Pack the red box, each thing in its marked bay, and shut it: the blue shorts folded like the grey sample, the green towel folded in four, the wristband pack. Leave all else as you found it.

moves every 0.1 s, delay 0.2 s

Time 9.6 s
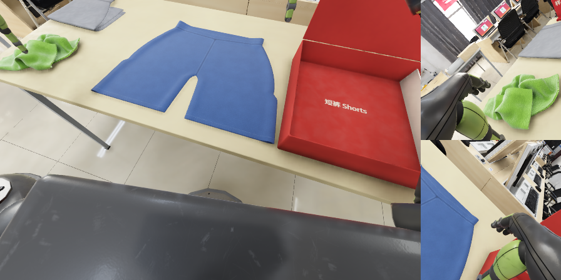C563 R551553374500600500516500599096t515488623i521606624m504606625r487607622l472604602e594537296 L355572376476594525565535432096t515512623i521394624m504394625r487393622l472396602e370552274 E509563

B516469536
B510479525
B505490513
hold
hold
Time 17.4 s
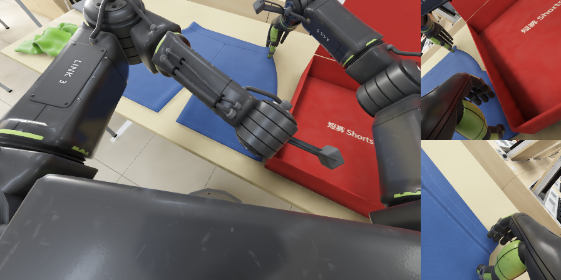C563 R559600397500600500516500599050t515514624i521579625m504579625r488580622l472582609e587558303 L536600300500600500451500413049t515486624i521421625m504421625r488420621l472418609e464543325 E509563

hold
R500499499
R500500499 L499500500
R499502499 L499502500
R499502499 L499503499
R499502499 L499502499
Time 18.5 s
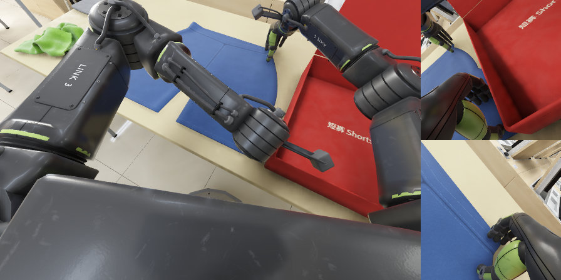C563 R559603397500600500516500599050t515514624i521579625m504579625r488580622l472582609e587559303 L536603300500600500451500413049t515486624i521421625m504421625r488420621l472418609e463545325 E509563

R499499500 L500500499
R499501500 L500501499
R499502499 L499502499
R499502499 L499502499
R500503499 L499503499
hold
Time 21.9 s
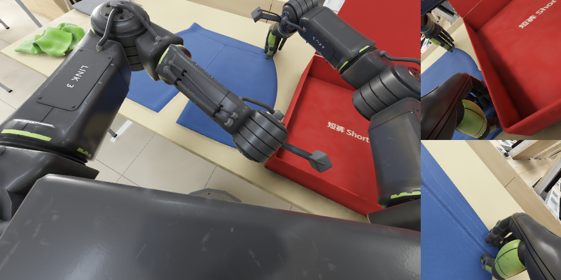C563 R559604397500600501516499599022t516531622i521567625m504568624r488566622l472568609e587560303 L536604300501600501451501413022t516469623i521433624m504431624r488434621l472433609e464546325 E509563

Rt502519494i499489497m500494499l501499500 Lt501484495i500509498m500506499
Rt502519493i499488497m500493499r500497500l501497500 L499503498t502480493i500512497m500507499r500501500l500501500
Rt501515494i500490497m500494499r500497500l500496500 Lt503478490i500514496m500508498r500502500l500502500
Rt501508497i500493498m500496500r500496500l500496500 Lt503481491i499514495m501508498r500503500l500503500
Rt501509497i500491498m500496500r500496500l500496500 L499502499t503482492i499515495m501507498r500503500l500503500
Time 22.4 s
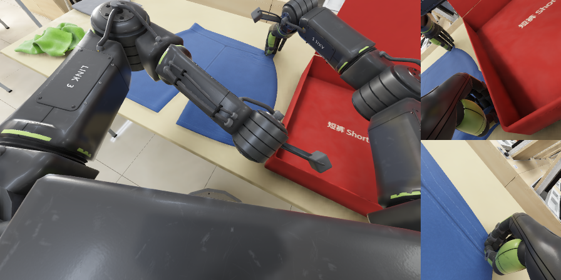C563 R559605397500600501515499599000t517547618i520557623m504560623r488562622l473564609e587560303 L536604300501600500451501413003t516455619i521439624m504437624r488436621l472434609e464546325 E509563

R499499499500500500500t499485506i500506502m500505502r500499500l500499500 L499499499500500500500r500503500l500503500
Rt499496503i500500501m500502502r500498500l500498500 Lt503482491i500516495m500507498r500503500
Rt501508497i500494498m500498500r500498500l500498500 Lt503481491i499518494m500508498r500503500l500503500
R500500499t502519492i499490497m500494499 Lt503481490m500509497r500503500
Ri499491497r500498500l500498500 Lt503480490i499519493
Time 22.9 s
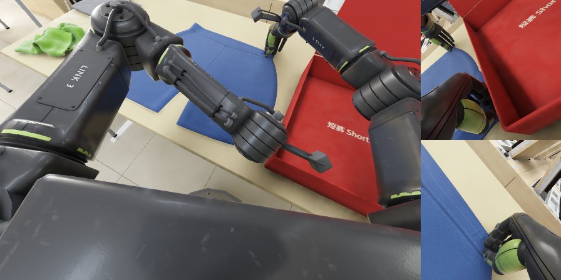C563 R559604397500600501515499599001t516542622i521557624m504559624r488558622l472560609e587560303 L536604300501600501451501413001t516454619i521438625m504439624r488441622l472439609e464546325 E509563

Rt502511495r500498500 Lt503481491i500518494r500502500l501502500
Rt500484505i501505502m500507503r500505500l500505500 Lt502488495i500514495m500506498r500502500
Ri501506502m500508503l500506500 Lt501493498i499511497m500505499
Ri501507502m500509503 Lt500497499i499509497m500504499r500502499l500501500
R499499499t500492502i501507502 Lt500499500i499508498
Rt500494501m500505502 Lr500502500l500501500
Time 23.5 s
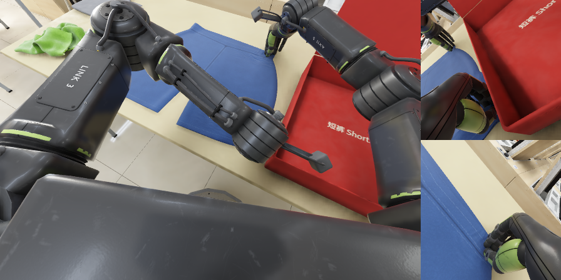C563 R559604397500600501515499599004t515539623i521558625m504559625r488560622l472562609e587560303 L536604300501600501451501413001t516455620i522438625m504440625r488443622l473442609e464546325 E509563

Rt500495501
Ri500503500
Rt500496500i500504500m500504500r500502500l500502500 L499501499
R500501499 Lt500500501i499504499m500502500
R500502499t500496500i500504500m499504500r500503500l500503500 Lt500502501i500503499m500501500
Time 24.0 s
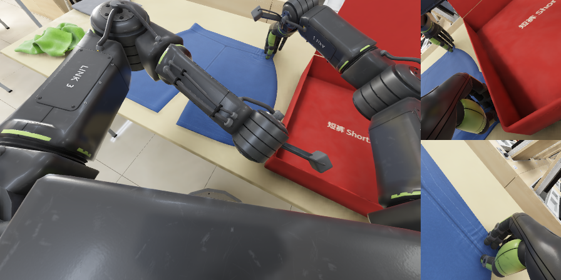C563 R559604397500600501515499599017t515531625i521563626m504563626r488561622l472564609e587560303 L536604300501600501451501413002t516458622i521440625m504440625r488445622l473443609e464546325 E509563

R500502499501500500500t500495500i500505500m499505501r500504500l500503500 Lt500503501
R500501499t500495500i500506500m499506501l500504500 Li500502500r500501499l500501500
Rt500493500i500508500m500508501r500504500l500504500 Lt500502501
Rt500493500i500507500m500508501r500503500l500504500 Lt500502501
R500500500501500499500t500491500i499509500m500510501r500505500l500505500 Li500500499
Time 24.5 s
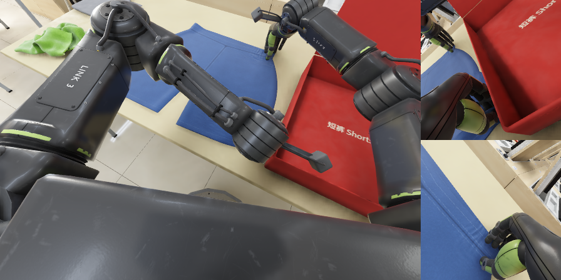C563 R559604397500600502515498599024t515527624i521567625m504566625r487566622l472568609e588560303 L536604300501600501451501413005t515461623i521441625m504441625r488445622l473443609e464546325 E509563

Rt500491500i499508500m500510500r500505500l500504500 Lr500501500
R500500499t500491500i499508500m500510500r500505500l500505500
Rt500490500i500507500m501509500r500506500l501506500 Li500500501
R500500498501501500500t500491500m501506500
Rt500491500i501502500m500501500r500506500l500505500 Lt500501500
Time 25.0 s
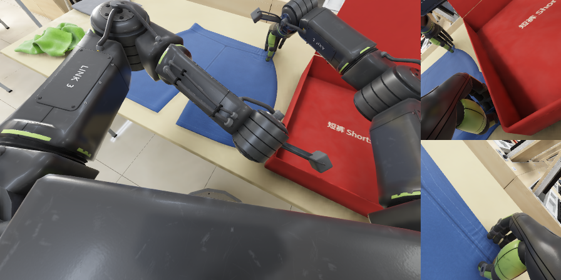C563 R559604397501600503515497599043t515519624i520577625m504577625r487572622l472574609e588560302 L536604300501600501451501413006t515463624i521441625m504441625r488446621l473444609e464546325 E509563

R500500499501500500500t500494500i501500500
Rt500503500i500498500r500499500l500499500 L499501499
R499499499501500499500t500505500r500499500l500499500
Rt500504500i500499500r500501500l500501500
R500500499501500500500t500500501i500501500r500504500l500505500
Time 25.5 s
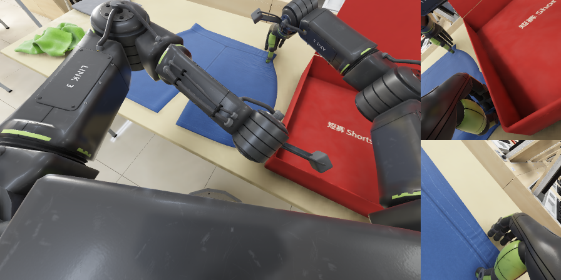C563 R559604397501600504516496599058t515510624i521582625m504583625r487580622l472581609e589560302 L536604300501600501451501413007t515463624i521441626m504441625r488446621l473444609e464546325 E509563

Rr500504500
Rt500498500
Rt500498500
hold
Rt500498500
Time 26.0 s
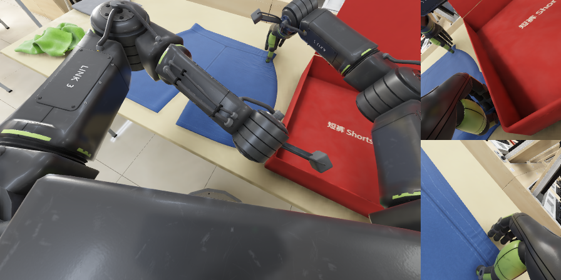C563 R559604397501600505516495599055t515512624i521582625m504582625r487583622l472585609e589560302 L536604300501600501451501413007t515463624i521442626m504441625r488446621l473444609e464546325 E509563

R499502499
R499503499
Rt499497500
R499504499
hold
Rt500497501
R500504499
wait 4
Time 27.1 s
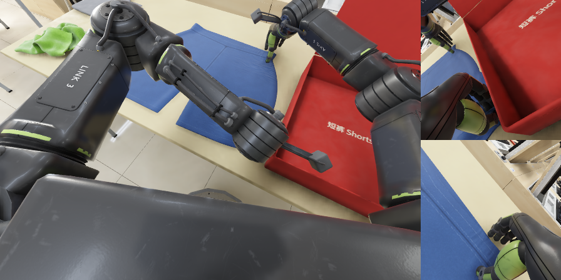C563 R559604398501600504516496599055t515512625i521582625m504582625r487583622l472585609e589560302 L536604300501600501451501413007t515463624i521441626m504441625r488446621l473444609e464546325 E509563

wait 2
Rt500496500
R500504499499500500500
hold
R500504499499500499500
hold
R499504499499500500500
Rt500497499
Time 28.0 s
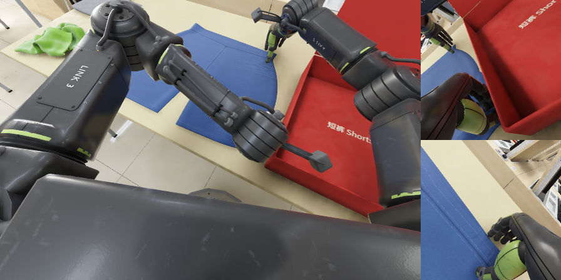C563 R559604398501600502516497599056t515511625i521582625m504582625r487583622l472585609e588560303 L536604300501600501451501413007t515464624i521441626m504441625r488446621l473444609e464546325 E509563

R499503499499500500500
hold
hold
R500502498t501501501i500498500m500498500r500498500l500498500
Rt501506501i500497500r500494500l500494500
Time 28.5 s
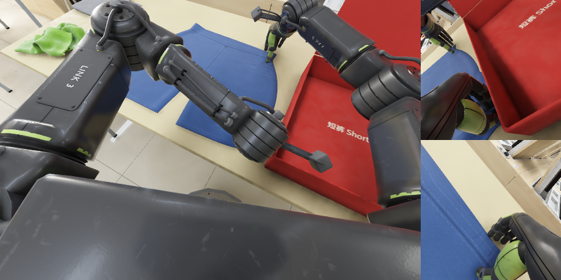C563 R559604398500600500516500599057t515510624i521582625m504582625r487583622l472585609e587560303 L536604300501600501451501413007t515464624i521442626m504441625r488446621l473444609e464546325 E509563

R500503499t501513500i500494500m500497500
Rt501518498i500492499m500496499l500496500
Ri500493499m500496499r500497500l500497500
Rt501512498i500493499m500495499r500495500l500495500
Rt500506499i500496500m500496500r500495500l500495500
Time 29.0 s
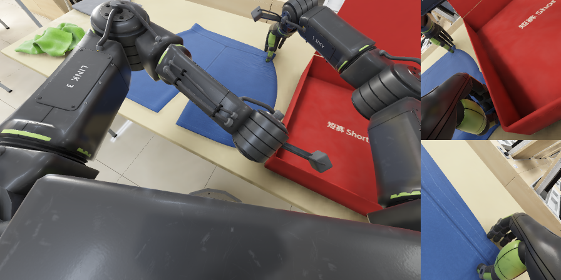C563 R559604398500600500516500599044t515519624i521576625m504579625r487577622l472579609e587560303 L536604300501600501451501413007t515464624i521441626m504441625r488446621l473444609e464546326 E509563

R500503499t500503500i500499500r500497500l500497500
Rt500498501i500501501r500501500l500501500
Rt500495502i500503501m500500501r500503500l500503500
Rt499496502i500501501m500499501r500501500l500501500
R500504499t500501500i500499500r500495500l500495500
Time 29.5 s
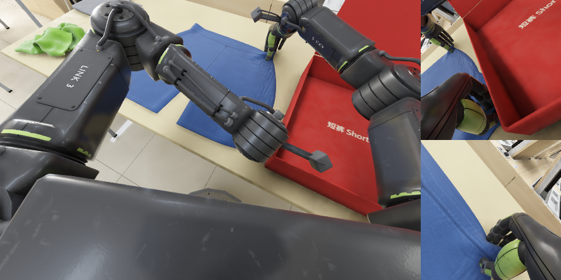C563 R559605398500600501516499599033t516525623i521572625m504574625r487572622l472574609e587560303 L536604300501600501451501413007t515464624i521441626m504441625r488446621l473444609e464546325 E509563

Rt500507499i500495499m500497499r500494500
R500504499t501513497i500492499m500496499r500495500l500495500
Rt501516496i500492498m500496498
Rt502524492i500488497m500494498r500498500l500498500
Rt502522492i500489497m500494498r500498500l501498500
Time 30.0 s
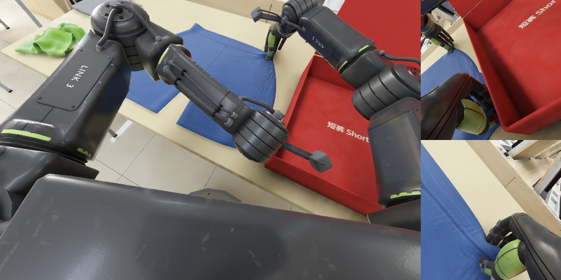C563 R559604398500600500516500599029t516526623i521569625m504571625r487569622l472570609e587560303 L536604300501600501451501413007t515464624i521441626m504441625r488446621l473444609e464546326 E509563

Rt502518493i500490497m500494499r500497500l501498500
Rt501512496i500493499m500495500r500496500l500497500
R500502499t500508497i499494499m500497500r500496500l500496500
R500503499t499503500i499496500m500499501r500497500
Rt499500501i500498500r500497500l500496500
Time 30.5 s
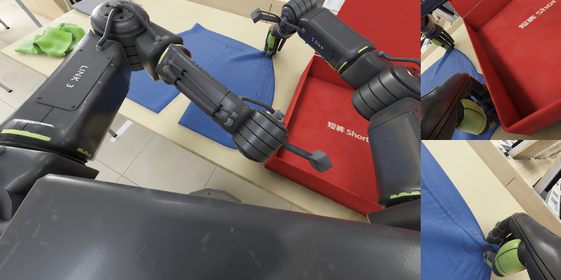C563 R559605397500600501516499599005t517543620i521561623m504564623r487565622l473567609e587560303 L536604300501600501451501413007t515464624i521442626m504441625r488446621l473444609e464546325 E509563

Rt499498502i500499501
Rt499497501i500500501l500499500
Rt498490503i500502501m500500501r500502500l500502500
Rt498495502m500501501r500498500l500499500
Rt499501500i501500500m500499500
R500504499t500505499i500498499
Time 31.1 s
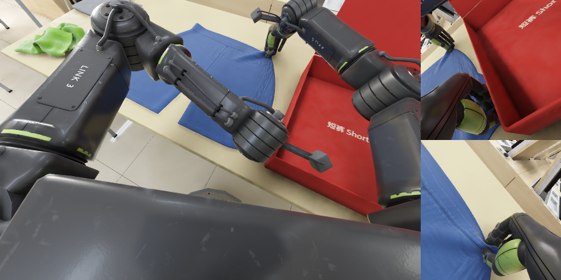C563 R559605398500600501516499599008t517539622i521560624m504563624r487561622l472563609e587560303 L536604300501600501451501413007t515464624i521441626m504441625r488446621l473444609e464546325 E509563

hold
R500503499t500511496i499494498m500497499
Rt501517493i500491497m500495498
Rt503526487i499485495m501492497
Rt503526486i499485494l500499500
R500503499t503526486i499484494m501492497r500499500
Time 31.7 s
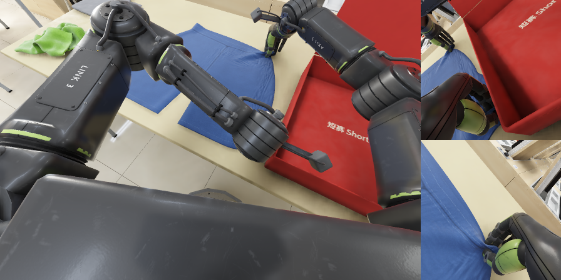C563 R559605398500600501516499599004t517541621i521559624m504562625r487559622l472561609e587560303 L536604300501600501451501413007t515464624i521442626m504441625r488446621l473444609e464546325 E509563

Rm500492497r500498500l500499500
Rt503526486l500499500
Ri500483494m500492497l500498500
Rr500498499
R501504499t503527486i500482493
Rt503527485
Ri500482493m500492497l500499500
Rr500499500
Rm501491497
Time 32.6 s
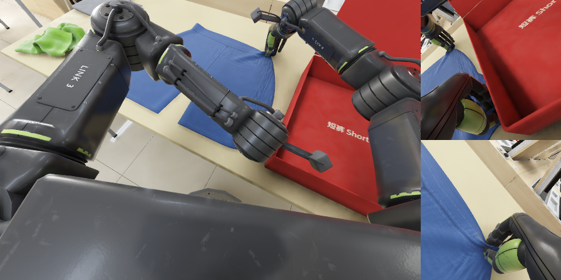C563 R559605398500600501515499599001t517544621i520559624m504560624r487557621l472558609e587560303 L536604300501600501451501413007t515464624i521441626m504441625r488446621l473444609e464546326 E509563

Rt503528485i500481493
Rr500499500
R500504499l501499500
Rt503529484i500480492m500491496r500498500 Lt501490497i500505498m500503499
Lt503478491i499512495m500506498
Lt505467484i499518492m500509496
Lt505469484i499518492m500509496
Li499519492m501509496
Lt505470483r500502500l500501500
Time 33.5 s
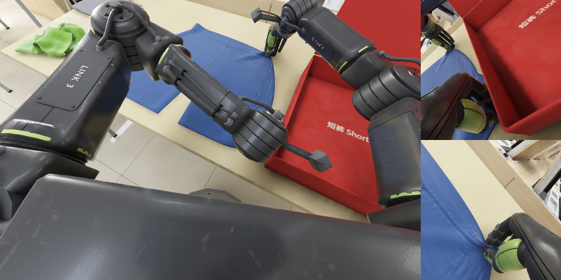C563 R559605398500600501516499599001t517543622i521559625m504559625r487555622l473556609e587560303 L536604301501600501451501413001t515459622i521442625m504443624r488446621l473444609e464546326 E509563

Lm501510496l500502500
Lt504470483
hold
Li496520491
R500504499
R500502499 L499497499i494519492
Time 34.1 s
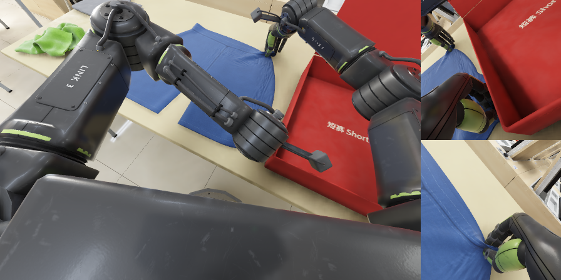C563 R559605398500600501516499599001t517543622i521559625m504559625r487555622l473556609e587560303 L536604301501600501451501413001t516458622i524442625m504442625r487446622l473446609e464546326 E509563

R499499499500500499500 L498493499i491514494m500511496
R498494499501500499500 L497486500t506471484r500502500
R498488500 L496479501i494517492m501512495l500501500
R496482500502500500500l500499500 L495473501i495518492r500503499
R495479500503500500500m501490496 L493470501
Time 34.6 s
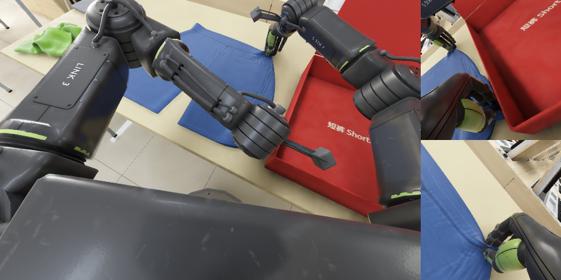C563 R559603397501600502516498599001t517543622i521559625m504559625r487555622l473556609e587559303 L535600300501600500451501413000t512455621i525444625m503441626r487446622l473446609e463544325 E509563

R494479501504500499500 L492468503499500500500
R493480502505501497500 L491469504499500499500
R493481502506501496500t503530484 L490469505499500498500i495519491e482483499
R492481502506501497500 L488469505499500498500
R492481502506502497500r500499500 L487470506499500498500i494518492m501513494
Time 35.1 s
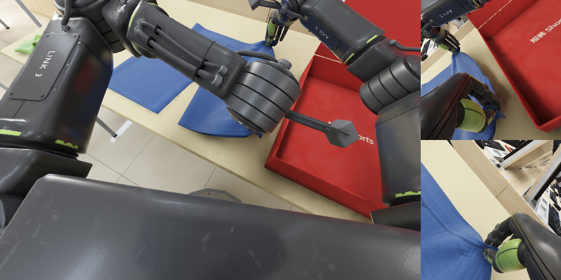C563 R556593399504600509516491598001t517543622i521559625m505559625r487554622l473556609e588555303 L532584302502600499451500413000t512454621i524444625m504441626r487447622l473447609e457536325 E509563

R491482502506501496500t503530483i499478491 L487472506499500498500i491513494m500514494
R490482503507501496500m500489495r500498500l500499500 L486472507499500498500
R490483504507501496500 L484472507500499497500t507472485i492515493
R489485504506501496500 L482474508501499496500i496518491l500501500
R488485504506501495500 L481475508501500496500i497519491
